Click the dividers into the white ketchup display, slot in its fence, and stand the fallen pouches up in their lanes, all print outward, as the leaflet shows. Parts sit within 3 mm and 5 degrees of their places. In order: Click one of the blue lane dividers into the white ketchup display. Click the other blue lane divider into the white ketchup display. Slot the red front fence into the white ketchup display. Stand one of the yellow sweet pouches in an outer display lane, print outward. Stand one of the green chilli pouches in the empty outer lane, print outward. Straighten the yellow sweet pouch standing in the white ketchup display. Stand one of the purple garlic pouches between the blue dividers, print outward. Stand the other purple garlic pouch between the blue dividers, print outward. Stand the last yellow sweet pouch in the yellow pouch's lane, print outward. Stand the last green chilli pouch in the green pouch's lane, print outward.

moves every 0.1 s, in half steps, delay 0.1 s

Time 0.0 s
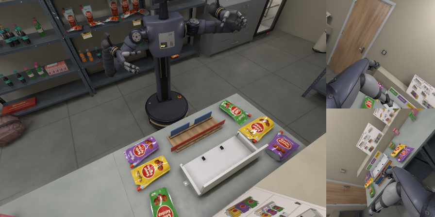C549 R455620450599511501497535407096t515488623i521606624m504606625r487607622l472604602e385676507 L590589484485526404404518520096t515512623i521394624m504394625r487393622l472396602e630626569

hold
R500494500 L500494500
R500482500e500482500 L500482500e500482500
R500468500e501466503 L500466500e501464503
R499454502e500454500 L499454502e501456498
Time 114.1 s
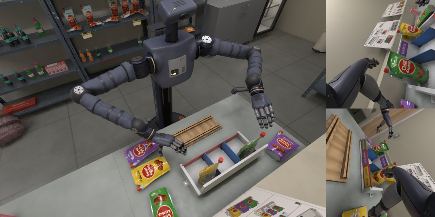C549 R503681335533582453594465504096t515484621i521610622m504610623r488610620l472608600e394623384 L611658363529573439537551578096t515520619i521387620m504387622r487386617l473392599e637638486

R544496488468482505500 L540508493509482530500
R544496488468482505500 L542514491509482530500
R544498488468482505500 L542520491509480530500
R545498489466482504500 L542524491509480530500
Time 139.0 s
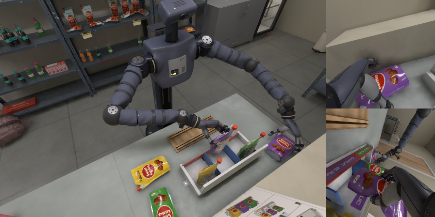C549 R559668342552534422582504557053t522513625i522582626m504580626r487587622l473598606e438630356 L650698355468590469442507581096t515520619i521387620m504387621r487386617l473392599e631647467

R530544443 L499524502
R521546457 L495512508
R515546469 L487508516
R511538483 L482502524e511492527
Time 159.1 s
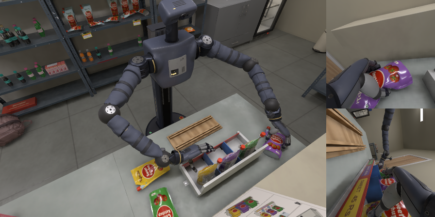C549 R540691330571566477560459568096t515481619i521612621m504614622r487614617l472610598e433630358 L645704358477590462424507565054t520488625i522418625m504420626r488413622l472401605e632649472

R509516489
R511512490
R512506493
R510500495
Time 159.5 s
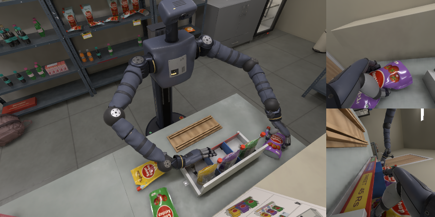C549 R542695327571566477561459568096t515481619i521612621m504614622r487614617l472610598e437633357 L645704358477590462424507565054t520488625i522418625m504420626r488413622l472401605e632649472

R508498495
R507500497
R506500499
R504500498
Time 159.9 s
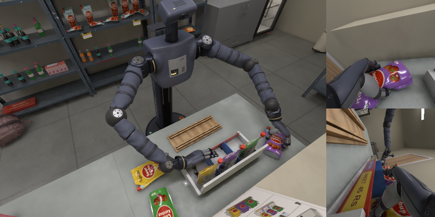C549 R543695326571566477561459568096t516480619i521612621m504614622r487614617l472610598e439634356 L645704358477590462424507565054t520488625i522418625m504420626r488413622l472401605e632649472

hold
Rt499500500
hold
hold
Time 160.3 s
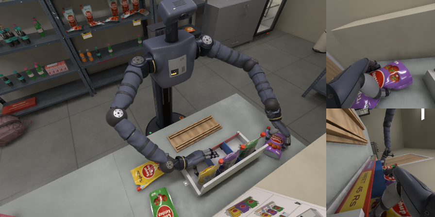C549 R544695325571567477561459568096t516480619i521612621m504614622r487614617l472610598e439634356 L645704358477590462424507565054t520488625i522418625m504420626r488413622l472401605e632649472

hold
hold
hold
hold
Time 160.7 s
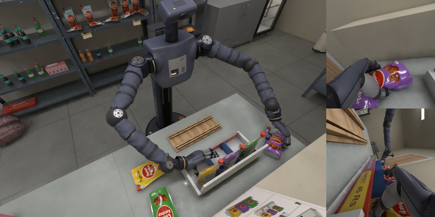C549 R544695325571566477561459568096t516480619i521612621m504614622r487614617l472610598e439634356 L645704358477590462424507565054t520488625i522418625m504420626r488413622l472401605e632649472

Rt499501501
hold
R500500500t498502501 L500498500
R491496506 L500482500
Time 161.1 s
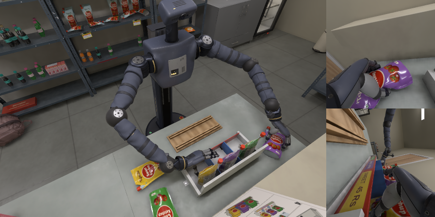C549 R544695325571567477561459568096t515480619i521612621m504614622r487614617l472610598e439634356 L645704358477590462424507565054t520488625i522418625m504420626r488413622l472401605e632649472

R480490513t498502500 L499464502
R477472521 L490450508499506494500
R477454528503500499500t500500499i500503498 L480444516498512484500
R472446532506504499500i500503498 L470446524498518477500
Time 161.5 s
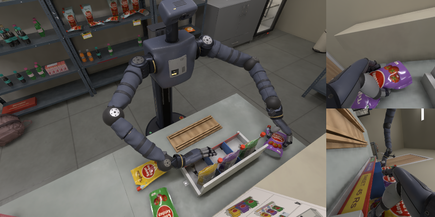C549 R541692328571566477561459568096t514482619i521612621m504614622r487614617l472610598e435631357 L644699359478590463425508566054t520488625i521418625m504420626r487413622l472401605e633647473

R467450529507508497500t501499500i500503498 L463452528499524476500
R461462520511518498500t501499500 L459460530500526474500
R457472510518526498500 L458464528499526473500
R458482506522530495500 L458468528499526473500
